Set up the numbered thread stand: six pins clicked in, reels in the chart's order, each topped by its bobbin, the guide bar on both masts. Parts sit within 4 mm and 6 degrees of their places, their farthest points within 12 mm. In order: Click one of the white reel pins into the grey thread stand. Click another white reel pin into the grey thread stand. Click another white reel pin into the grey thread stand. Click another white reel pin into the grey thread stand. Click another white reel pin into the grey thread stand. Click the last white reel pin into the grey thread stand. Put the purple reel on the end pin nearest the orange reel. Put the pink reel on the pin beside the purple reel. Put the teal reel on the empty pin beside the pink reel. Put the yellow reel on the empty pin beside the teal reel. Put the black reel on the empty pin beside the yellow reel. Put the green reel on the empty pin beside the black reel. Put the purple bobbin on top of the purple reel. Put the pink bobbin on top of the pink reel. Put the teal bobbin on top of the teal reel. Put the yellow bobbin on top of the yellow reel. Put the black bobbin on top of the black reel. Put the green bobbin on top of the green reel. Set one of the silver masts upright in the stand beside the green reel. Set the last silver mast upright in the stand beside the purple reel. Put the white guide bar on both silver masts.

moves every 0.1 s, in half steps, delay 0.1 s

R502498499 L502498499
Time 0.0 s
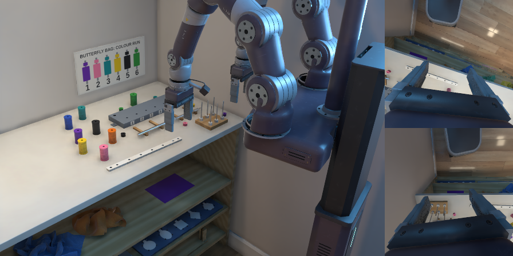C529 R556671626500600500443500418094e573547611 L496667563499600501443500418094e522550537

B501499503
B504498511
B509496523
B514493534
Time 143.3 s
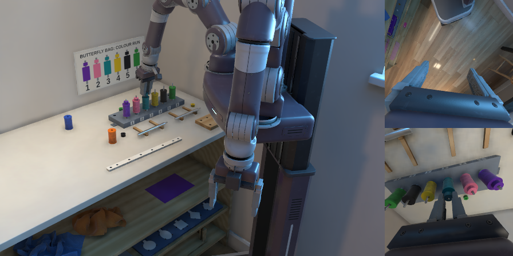C529 R457699688486598515427500432019e487580656 L532667454500600500595500468094e540544476

hold
R501502498
hold
hold
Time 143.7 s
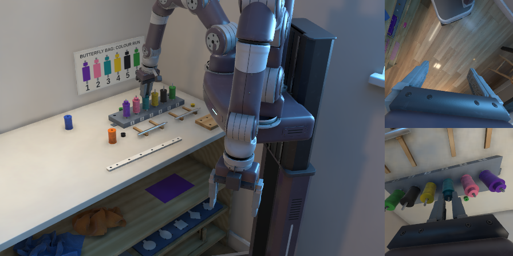C529 R457700688486598515427500432019e487582656 L533667454500600500595500468094e540544476

R500500500
hold
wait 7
R500498500500500500511
hold
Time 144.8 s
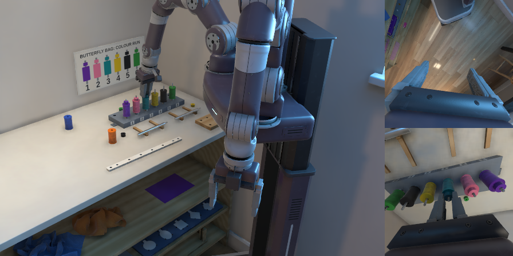C529 R457700688486598515427500432019e487582656 L533667454500600500595500468094e540544476

hold
hold
R503490500
R504476498
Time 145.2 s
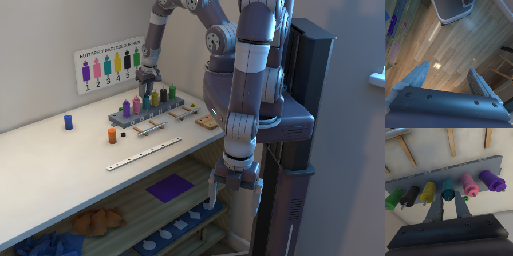C529 R457700688486598515427500432030e487582656 L532667454500600500595500468094e540544476

R515458503500504500500
R534444515500508500500
R559454528497512498510
R583484539493510492500
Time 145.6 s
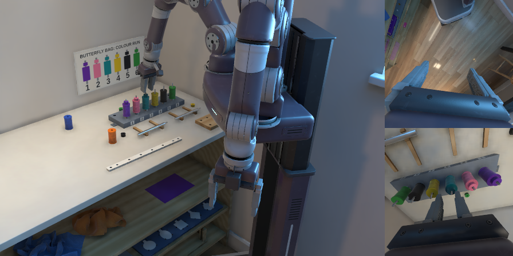C529 R460692689486598516425500434030e490575656 L532667454500600500595500468094e540544476

R598512545491510488500
R602526547491512488500
R599532548492514491500
R599532548490514493500
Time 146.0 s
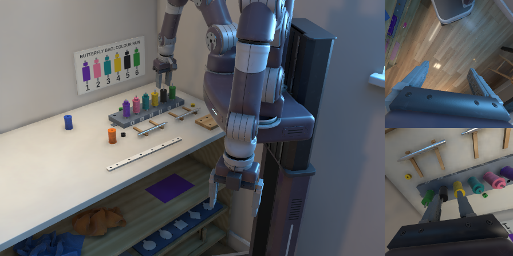C529 R479693698493599511420501440040e500575663 L533667454500600500595500468094e540544476

R598536545489514492500
R595542543488510493500
R586552538489510495500
R576564536495514496500
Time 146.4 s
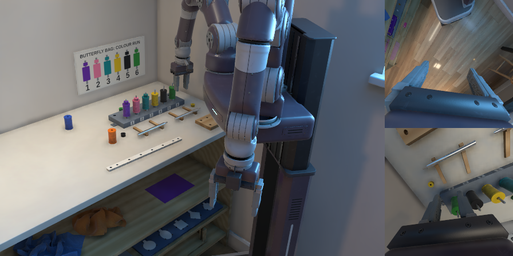C529 R500701708498600502415500448040e512583673 L533667454500600500595500468094e540544476

R553564526500514497500
R528554513
R511534505
R503514500
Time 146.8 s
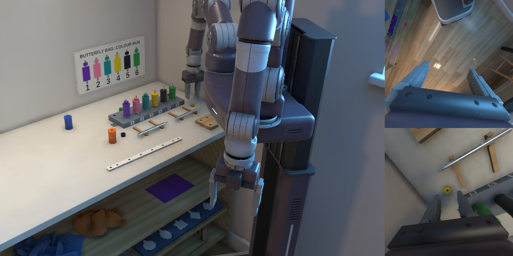C529 R511713713500600499411499455040e518596679 L533667455500600500595500468094e540544476

hold
hold
R501498498
R501508498
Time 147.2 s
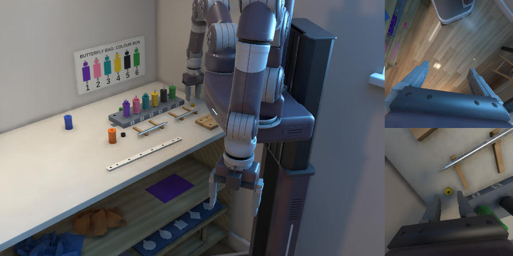C529 R511715714500600500411500455040e518598679 L533667454500600500595500468094e540544476

R501526498
R500536500502502501500
R501536498
R501524498
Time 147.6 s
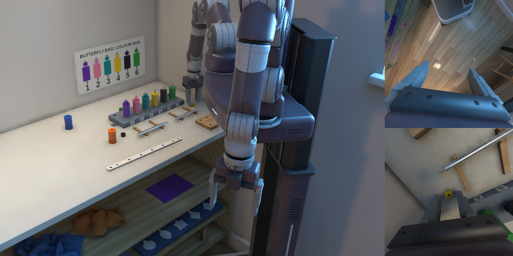C529 R512720714500600500411500455040e519602679 L533667454500600500595500468094e540544476

R500510497
hold
hold
R500498500500500500473
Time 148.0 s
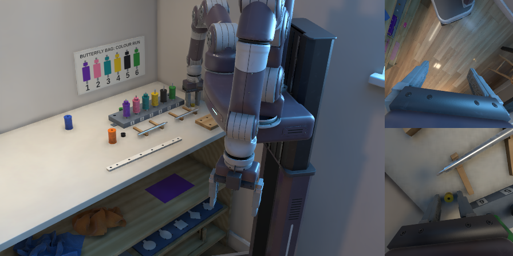C529 R512723714500600500410500455040e519606680 L533667454500600500595500468094e540544476

hold
hold
R500498497
R500490497
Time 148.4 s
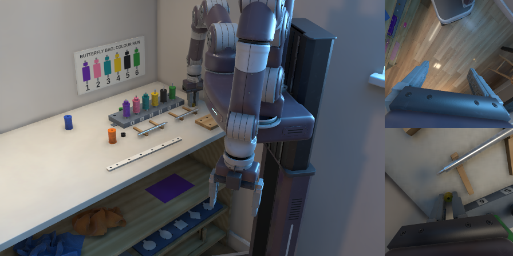C529 R512723714500600500410500455020e519606680 L533667454500600500595500468094e540544476

R497472498500498500492
R483448493500494500500
R463428483500490500500
R443416476498490499500
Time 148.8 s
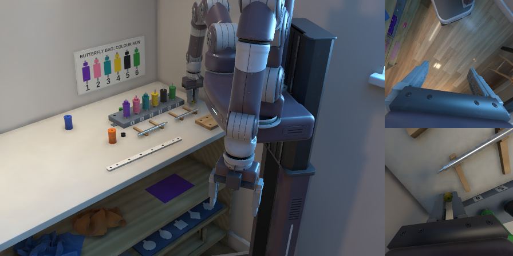C529 R510718713500600501411500454020e518600679 L533667455500600500595500468094e540544476

R427416471498494499500
R419420468
R416426466497496500500
R414428464497492500500
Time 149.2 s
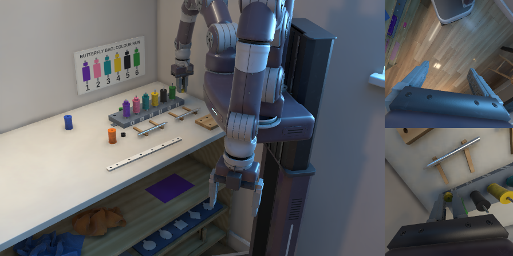C529 R496701708500600501414501450020e509584673 L533667454500600500595500468094e540544476

R413432463499492502500
R410440464499494502500
R407456464499490502500
R425484470497490500500
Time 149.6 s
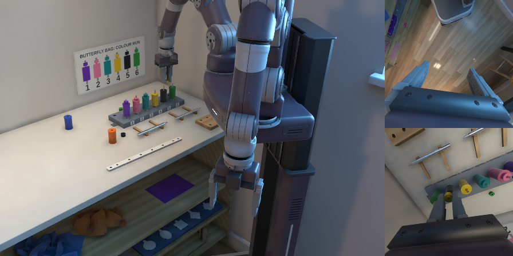C529 R478687701500600501416501445020e499574664 L533667454500600500595500468094e540544476

R460514483
R486524495500498500500
R497514500
hold
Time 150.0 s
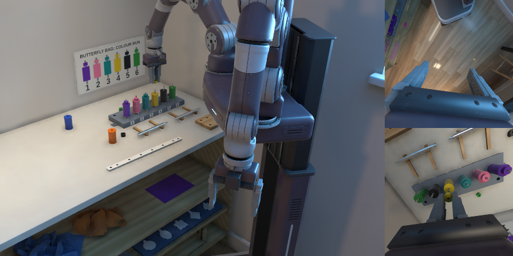C529 R468688697501600500419500441020e493576662 L532667454500600500595500468094e540544476

hold
hold
hold
R502510501
